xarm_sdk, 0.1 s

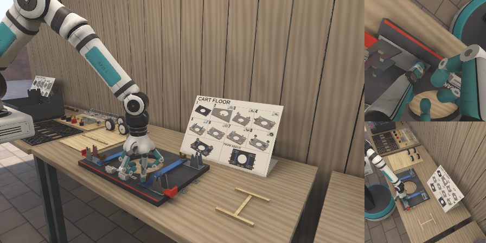R 344 -459 61, 0 -1 -100, 34 94 -1, 32, tips 0 -17 154, 26 -8 108, 16 22 109, -16 22 108, -26 -8 109. Base. Camera -149 -1007 464, 77 57 -28, 60 -80 1
arm.set_servo_cartesian([343.6, -458.7, 61.5, -179.3, 0.2, 159.9])
arm.set_gripper_position(170)
arm.move_thumb(0.0, -17.4, 153.9)
arm.move_index(25.7, -8.4, 108.3)
arm.move_middle(15.9, 21.9, 108.5)
arm.move_ring(-15.8, 22.0, 108.4)
arm.move_little(-25.6, -8.5, 108.6)
base.move(0.0, 0.0, 0.0)

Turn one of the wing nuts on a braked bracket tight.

arm.set_servo_cartesian([346.5, -451.2, 58.4, -180.0, -0.1, 160.0])
arm.set_gripper_position(94)
arm.move_thumb(0.0, 1.6, 144.9)
arm.move_index(26.1, -8.8, 107.8)
arm.move_middle(16.0, 22.0, 108.5)
arm.move_ring(-15.8, 22.1, 108.3)
arm.move_little(-25.3, -8.3, 109.1)
base.move(0.1, 0.0, 0.0)
